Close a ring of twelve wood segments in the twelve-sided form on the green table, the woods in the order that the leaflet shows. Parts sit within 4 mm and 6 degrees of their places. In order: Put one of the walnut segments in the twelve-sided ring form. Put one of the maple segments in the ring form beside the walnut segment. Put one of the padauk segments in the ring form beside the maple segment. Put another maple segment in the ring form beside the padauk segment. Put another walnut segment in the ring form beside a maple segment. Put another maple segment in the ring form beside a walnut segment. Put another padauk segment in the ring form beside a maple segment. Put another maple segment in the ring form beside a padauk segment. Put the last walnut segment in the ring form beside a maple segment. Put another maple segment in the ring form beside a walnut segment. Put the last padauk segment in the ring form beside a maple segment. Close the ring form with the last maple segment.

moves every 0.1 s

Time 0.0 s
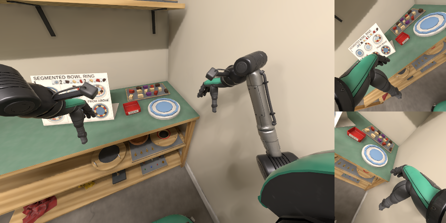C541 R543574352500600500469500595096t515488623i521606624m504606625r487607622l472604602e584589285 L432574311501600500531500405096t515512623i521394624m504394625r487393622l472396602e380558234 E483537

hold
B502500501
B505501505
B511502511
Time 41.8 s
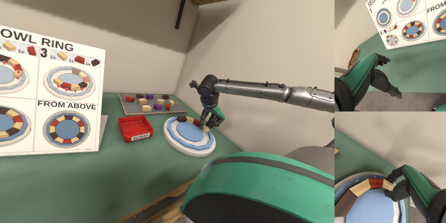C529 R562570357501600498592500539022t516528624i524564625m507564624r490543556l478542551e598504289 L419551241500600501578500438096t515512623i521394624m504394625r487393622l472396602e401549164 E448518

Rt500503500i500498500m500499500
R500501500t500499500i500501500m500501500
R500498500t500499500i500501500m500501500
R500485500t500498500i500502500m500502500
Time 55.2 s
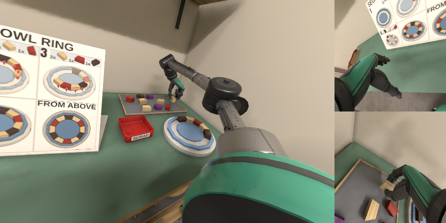C529 R523564412500600500591501541022t515528624i523565625m506565625r490541562l479539556e549524332 L419551241500600500578500438096t515512623i521394624m504394625r487393622l472396602e401549164 E448518

R514482473500479500500r500500497l500500498
R518492465500473500500t501511497i500494498m500495498l500500498
R519498458499467500500i500495499r500501497l500501498
R520500454499464501500t501510497r500501497l500501498
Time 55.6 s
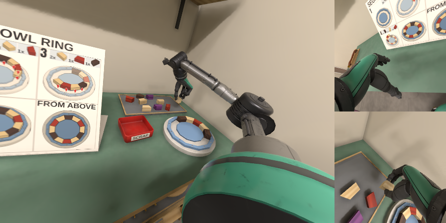C529 R530559399500600500570500571022t515528624i524565625m507565625r490541559l479540553e575532326 L419551241500600500578500438096t515512623i521394624m504394625r487393622l472396602e401549164 E448518

R521500452500462501500e551559469
R523500452500462500500r500501498l500501499e539559465
R525499452499462499500e530553463
R523500452499462500500
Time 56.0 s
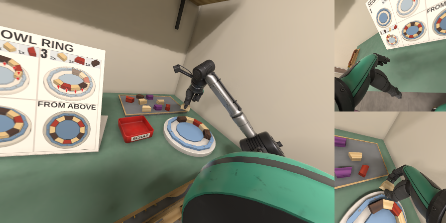C529 R539559379500600501523499597022t515528624i524565625m507565625r490542556l478541552e592557312 L419551241500600501578500438096t515512623i521394624m504394625r487393622l472396602e401549164 E448518

R523501453499461500500t501512497i499494498r499501499l500501499
R523500453499461500500e512536462
R523500453499461500500e516522459
R524500452499462500500m499494498r500501500e518511457
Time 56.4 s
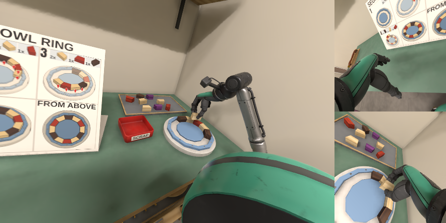C529 R549560359500600501468499595022t515528624i524564625m507565625r490543556l478542551e599572295 L419551241500600500578500438096t515512623i521394624m504394625r487393622l472396602e401549164 E448518

R523500452499462500500t501513497e517505457
R523500453498462500500e516499458
R519503462498468501500e514495462
R514508473499478501500e510496467
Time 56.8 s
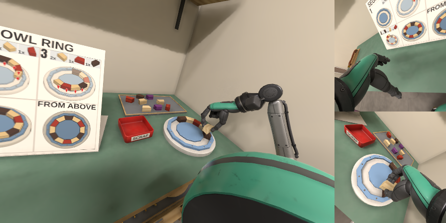C529 R558561341500600501426500567022t515528624i524565625m506564625r490543556l478542551e605574278 L419551241500600501578500438096t515512623i521394624m504394625r487393622l472396602e401549164 E448518

R508508485499488501500e505498479
R503504495499495500500
Rt501511497m500495498
hold
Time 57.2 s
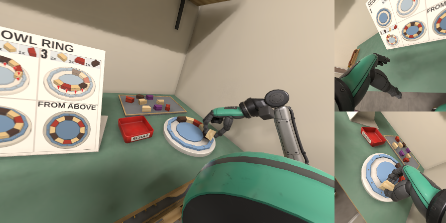C529 R559563337500600500419500558022t515528624i524565625m506565625r490543556l478542551e607574272 L419551241500600501578500438096t515512623i521394624m504394625r487393622l472396602e401549164 E448518

hold
R499506499500499500500e503497491
R498512500e505495484
R498513502e504497486
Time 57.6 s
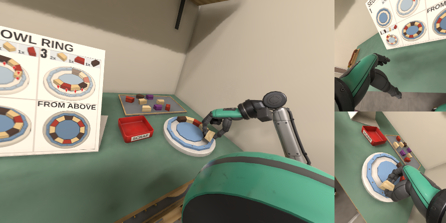C529 R559566337500600500418500558022t515528624i524564625m506564625r490543556l478542551e608572269 L419551241500600500578500438096t515512623i521394624m504394625r487393622l472396602e401549164 E448518

R498511503
R499512502
R499511501
R500507500501500500500
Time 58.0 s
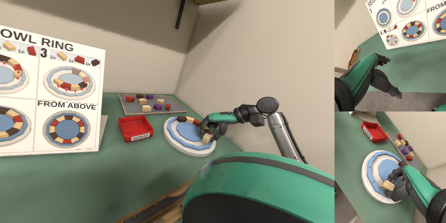C529 R559570338500600500418500557022t515528624i524565625m506565625r490543556l478542551e608573267 L419551241500600500578500438096t515512623i521394624m504394625r487393622l472396602e401549164 E448518

R500502500
hold
hold
R501501500t500506499i499497499m500497499
R501502501t500501500i500500501m500500501
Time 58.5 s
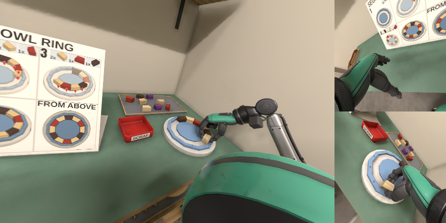C529 R559571338500600501418500557022t515528624i524565625m506565625r490543556l478542551e608574266 L419551241500600501578500438096t515512623i521394624m504394625r487393622l472396602e401549164 E448518

Rt500499500i500501500m500501500
R501500501t500498500i500501500m500502500
R500489501t500497500i500502499m500502499
R498477503500499500500t500497500i500503500m500503500
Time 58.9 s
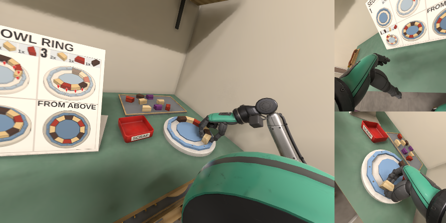C529 R559570339500600501418500557026t515526624i523567625m506567625r490543556l478542551e608573267 L419551241500600500578500438096t515512623i521394624m504394625r487393622l472396602e401549164 E448518

R489472515500495500500t500492500i500508500m500509500r500498503l500499503
R479476530500491500500t500487500i500513500m500514500r500497504
R468486544500488500500t500488500i500512500m500512500r500498507l501498506
R462494553500486500500i500508500l500499504e489469556
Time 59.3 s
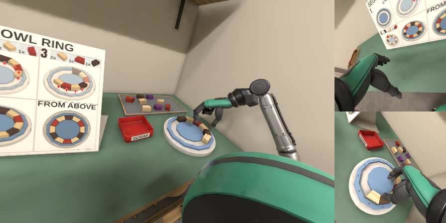C529 R550560350500600500412500548050t515515624i524579625m506580625r490540560l478540554e607564285 L419551241500600501578500438096t515512623i521394624m504394625r487393622l472396602e401549164 E448518

R460499556500484500500r500499503l500500503e483469555
R459500556500484501500m500501500r500500502l500500502e476469554
R459500556501484501500r500500502e470469551
R460501556501485500500r500500502
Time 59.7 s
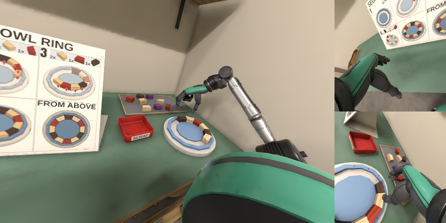C529 R533560373500600499403500526056t515511624i524582625m506582625r490540564l478540558e597550308 L419551241500600501578500438096t515512623i521394624m504394625r487393622l472396602e401549164 E448518

R461502556501485500500r500500502l501500501
R463505553502486501500
R472511539502490501500
R484514523502494500500l500499501
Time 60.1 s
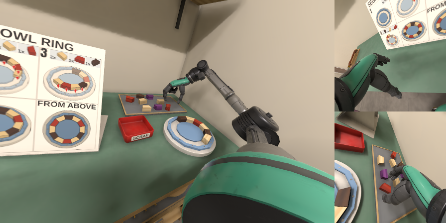C529 R518562393500600499400500507056t515511624i524582625m506582625r490540566l479540559e579538324 L419551241500600501578500438096t515512623i521394624m504394625r487393622l472396602e401549164 E448518

R494510510
R499504503
hold
R501500500
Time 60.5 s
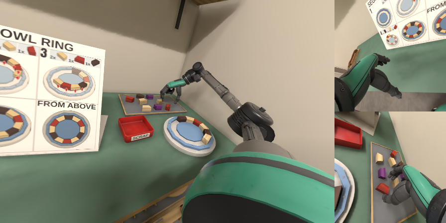C529 R516565396500600500400500504056t515511624i524582625m506582625r490540566l478539560e576537326 L419551241500600501578500438096t515512623i521394624m504394625r487393622l472396602e401549164 E448518

hold
hold
R501506500500500501500t500506500i500494500m500494500
R502513499t500512500i500489500m500489500
R502516499t500512500i500488500m500488500
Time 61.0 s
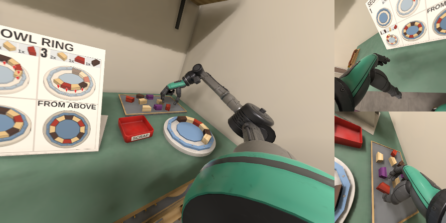C529 R516568396500600500400500505046t515516624i524577625m506577625r490540566l478539560e577538325 L419551241500600501578500438096t515512623i521394624m504394625r487393622l472396602e401549164 E448518

R500514499t500511500i500488500m500488500
R500512500t500509500i500495500m500495500
R500509500t500502500i500495500m500495500
R500505500t500502500i500497500m500497500
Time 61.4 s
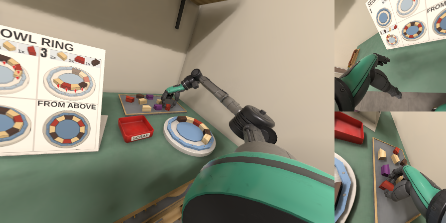C529 R516573396499600500400499504025t515527624i524567625m506567626r490540566l478539560e578539325 L419551241500600501578500438096t515512623i521394624m504394625r487393622l472396602e401549164 E448518

Ri500498499m500498499
Rt501508498i500497499m500497498r500500498l501501498
R501498500t501513496i499495498m500495497r500500497
R501485500t501513496m500495498l501501497
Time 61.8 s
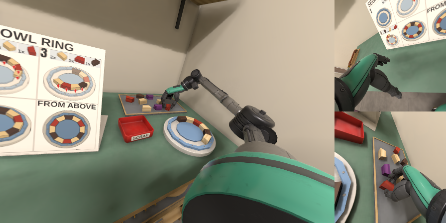C529 R516573396500600500400500504022t515528624i524565625m506565625r490540565l479540558e578539325 L419551241500600501578500438096t515512623i521394624m504394625r487393622l472396602e401549164 E448518

R500471500t501513497i499493499m500494499r500500497
R500466499t501512497m499494498r500500497l500500498
R500470499l500500498
R500482500i499493498r500500497l500500498
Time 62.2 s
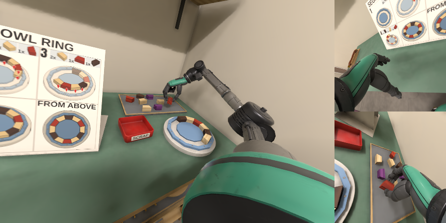C529 R517561396499600500400499505022t515529624i524565626m506565625r490540561l479540555e576536326 L419551241500600501578500438096t515512623i521394624m504394625r487393622l472396602e401549164 E448518

hold
Rm500494498r500501497l500501498
hold
B500501500
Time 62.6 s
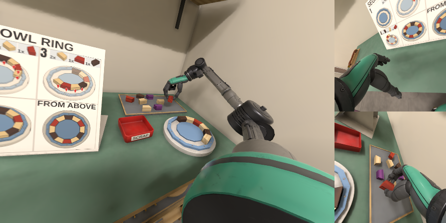C529 R517560396499600500400499505021t515528624i524565625m506565625r490541558l478541553e575535326 L419551241500600500578500438096t515512623i521394624m504394625r487393622l472396602e401549164 E448518

Rr500501498l500501498 B503508500
B508522499
B513536497
Rt500512497r499501499 B517547497
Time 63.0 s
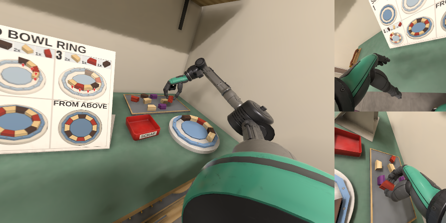C529 R517560396499600500400499505021t515528624i524565625m506565625r490542556l478542551e577535327 L419551241500600500578500438096t515512623i521394624m504394625r487393622l472396602e402549165 E448518

B519552497
B519552497
B517546497
B513536498
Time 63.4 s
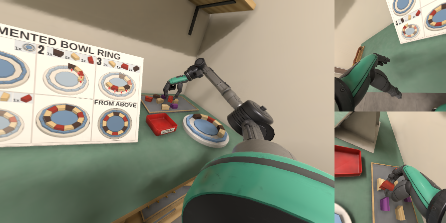C529 R517559396500600500400500504022t515528624i523565625m506565625r490542556l478542551e577535328 L419551241500600501578500438096t515512623i521394624m504394625r487393622l472396602e403549165 E448518

B507522498
hold
hold
hold
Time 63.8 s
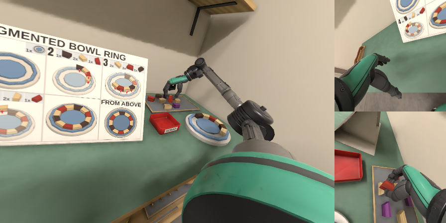C529 R516560396499600500400499505022t515528624i523565625m506565625r490542556l478542551e575535326 L419551241500600501578500438096t515512623i521394624m504394625r488393622l472396602e400549163 E448518

hold
hold
hold
hold
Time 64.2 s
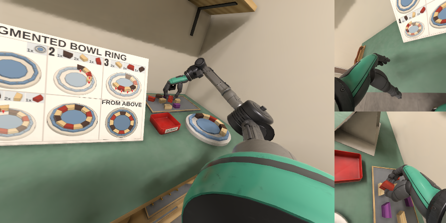C529 R516560396500600500400500504022t515528624i523565625m506565625r490542556l478542551e575535326 L419551241500600501578500438096t515512623i521394624m504394625r487393622l472396602e401549164 E448518

hold
hold
Rt502511497i499494498m500495499r500501500
R501499499
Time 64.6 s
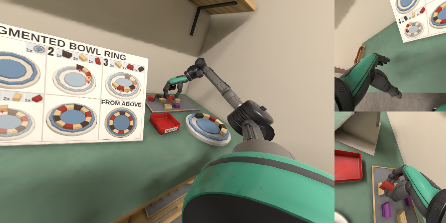C529 R517560396499600500400499504022t515528624i523565625m506565625r490543556l478542551e575535326 L419551241500600501578500438096t515512623i521394624m504394625r487393622l472396602e401549164 E448518

R510499493500505500500
R521500485500511500500
R535499474500517500500
R545499466500522500500
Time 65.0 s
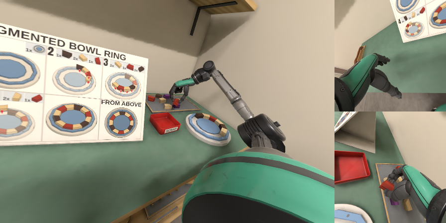C529 R527560388500600501403499523022t515528624i523565625m506565625r490543556l478542551e586542320 L419551241500600500578500438096t515512623i521394624m504394625r487393622l472396602e401549164 E448518

R551500462500525500500e541539458
R552500462499526500500e535534455
R552500462499526499500
R552499462499525499500
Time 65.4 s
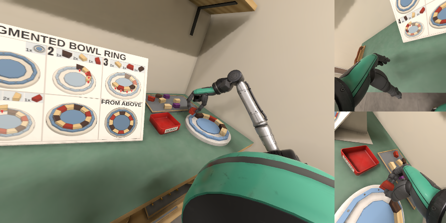C529 R549560373499600501418499557022t515528624i523565625m506565625r490543556l478542551e601557302 L419551241500600500578500438096t515512623i521394624m504394625r487393622l472396602e401549164 E448518

R552499461499525499500
R552500461498526500500e513523455
R551501463498525500500e511517455
R549502465499524499500
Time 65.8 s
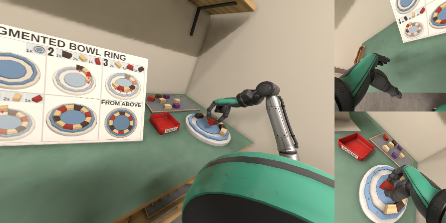C529 R571560357499600501444499583022t515528624i523565625m506565625r490543556l478542551e607568283 L419551241500600501578500438096t515512623i521394624m504394625r487393622l472396602e401549164 E448518

R538506473499518499500
R524510482499512499500
R511508492t500511497m500495498
R504503498
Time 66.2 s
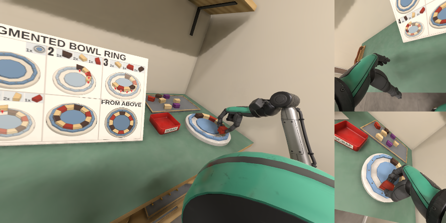C529 R580563351500600501457499590022t515528624i523565625m506565625r490543556l478542551e607573271 L419551241500600501578500438096t515512623i521394624m504394625r487393622l472396602e401549164 E448518

R501500500499500500500
hold
hold
R500504500501499500500
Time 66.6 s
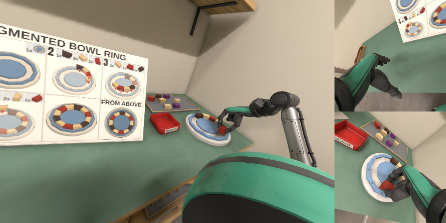C529 R580563351500600500458500591022t515528624i523565625m506565625r490543556l478542551e607573272 L419551241500600501578500438096t515512623i521394624m504394625r487393622l472396602e401549164 E448518

R500510501502499500500
R500512502
R501511504501500501500
R501511503
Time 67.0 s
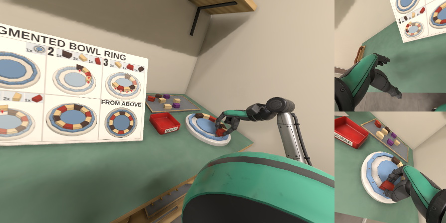C529 R580568352499600502457498590022t515528624i523565625m506565625r490543556l478542551e607575269 L419551241500600501578500438096t515512623i521394624m504394625r487393622l472396602e401549164 E448518

R501511501
R500507500
hold
R500500500
hold
Rt501509498i500495499m500496498
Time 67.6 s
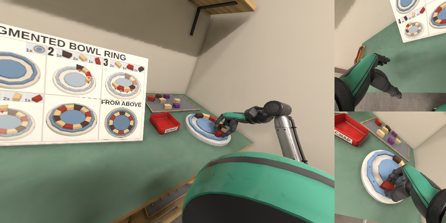C529 R580571352499600502457498590022t515528624i523565625m506565625r490543556l478542551e606577268 L419551241500600501578500438096t515512623i521394624m504394625r487393622l472396602e401549164 E448518

R500500500t500503500i500498500m500499500
R500501500t500499500i500501500m500501500
Rt500499500i500501500m500501500
R501499500t500498500i500502500m500502500
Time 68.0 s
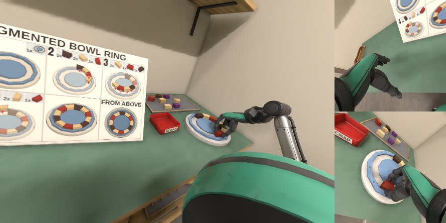C529 R580571352499600502457498590024t515527624i524566625m507566626r490543556l478542551e606577268 L419551241500600501578500438096t515512623i521394624m504394625r487393622l472396602e401549164 E448518

R500489500t500497500i500502500m500502500
R497478502t500494500i500506500m500507500r500499501l500499501
R487473509t500489500i500511500m500511500r500500503l500500503
R475477518t500487500i500513500m500513500r500499504l501498505
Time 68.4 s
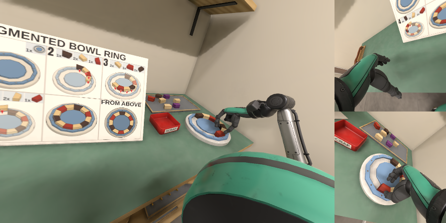C529 R578564354499600502457498590037t515521624i524572626m507573626r490542557l478541552e607573273 L419551241500600501578500438096t515512623i521394624m504394625r487393622l472396602e401549164 E448518

R461485528500500499500i500510500r500499503l500499503
R452493535r500497504l501498505
R448498537499499500500r500498504e495476539
R447500537l501499503e491474540
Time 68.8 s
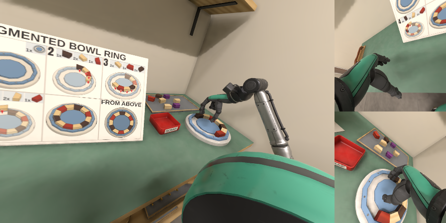C529 R559559367500600501456499590055t515512624i524582626m507582626r490540563l478539558e606564289 L419551241500600501578500438096t515512623i521394624m504394625r487393622l472396602e401549164 E448518

R447500538r500500502l500500502e487475540
R447500538501500500500r500500502e483473540
R447500538
R447501537
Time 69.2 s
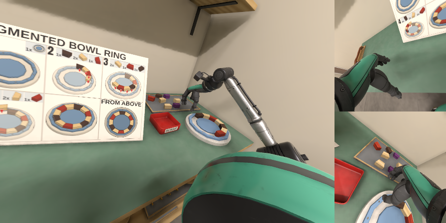C529 R537559382500600500456500590056t515511624i524582626m507582626r490540565l478539560e599552306 L419551241500600501578500438096t515512623i521394624m504394625r487393622l472396602e401548164 E448518

R449503536501500500500l501500500
R453507534
R466512525
R481515514
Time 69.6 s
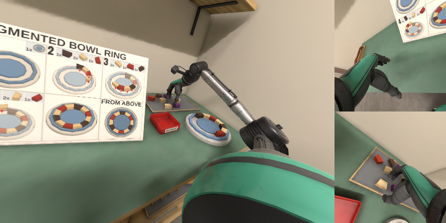C529 R518562395501600500455501590056t515511624i524582626m507582626r490540566l479539560e587543319 L419551241500600501578500438096t515512623i521394624m504394625r487393622l472396602e401548164 E448518

R493510506
R499503502500500501500
hold
R500500499500500500500
